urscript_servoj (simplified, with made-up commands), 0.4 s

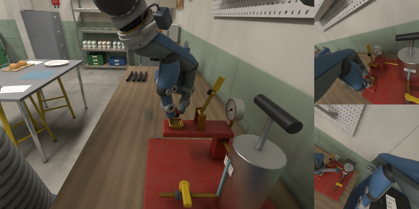R joints 149 7 1 99 -16 -13 9, 771 -312 467, 0 0 -100, 100 0 0, 154, tips 26 -17 196, 37 167 199, 7 168 200, -22 168 194. L joints 107 -14 34 66 96 59 -55, 817 -21 201, 6 -7 -100, -71 -70 0, 5, tips 26 -54 198, 30 -96 200, 11 -72 101, -19 -69 90. Torso joints 492. Camera 756 -431 437, 1 88 -48, 100 0 2
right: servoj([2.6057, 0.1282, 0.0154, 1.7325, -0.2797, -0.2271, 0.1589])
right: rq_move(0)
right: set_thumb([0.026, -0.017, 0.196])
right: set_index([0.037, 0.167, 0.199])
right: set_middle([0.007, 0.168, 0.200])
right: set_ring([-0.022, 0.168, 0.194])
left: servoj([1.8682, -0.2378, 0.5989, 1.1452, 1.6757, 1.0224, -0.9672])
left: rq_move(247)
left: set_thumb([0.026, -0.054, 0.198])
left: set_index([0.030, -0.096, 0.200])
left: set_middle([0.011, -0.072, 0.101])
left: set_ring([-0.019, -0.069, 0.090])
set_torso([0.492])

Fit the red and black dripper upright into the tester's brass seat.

left: servoj([1.8686, -0.2353, 0.5982, 1.1466, 1.6746, 1.0202, -0.9675])
left: rq_move(255)
left: set_thumb([0.027, -0.065, 0.195])
left: set_index([0.031, -0.086, 0.197])
left: set_middle([0.011, -0.072, 0.102])
left: set_ring([-0.019, -0.068, 0.090])
